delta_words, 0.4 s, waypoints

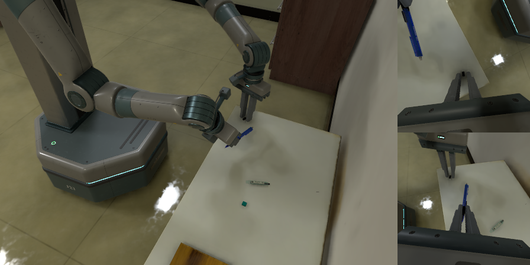R 122 677 640, 43 81 41, 69 0 -73, 10. L 193 734 818, 1 100 -1, -69 1 72, 19. Camera 748, 1 71 70, 100 -2 0

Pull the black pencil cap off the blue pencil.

R left 1 near 1 close 10 L right 6 up 23 near 28 tipnear 9 tipright 8
